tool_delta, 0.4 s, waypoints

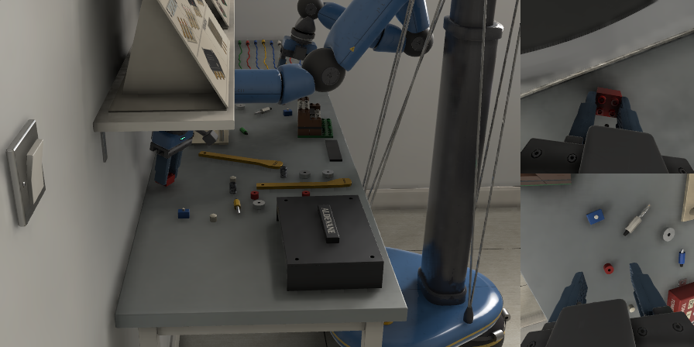R 84 642 2030, -25 97 1, -97 -25 -7, 60. L -218 692 1481, -21 97 10, 48 2 87, 30. Base. Camera 1505, 0 42 91, 100 1 0

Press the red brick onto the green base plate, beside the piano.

R500500499500500500500 L474556463504534487490 B500500500
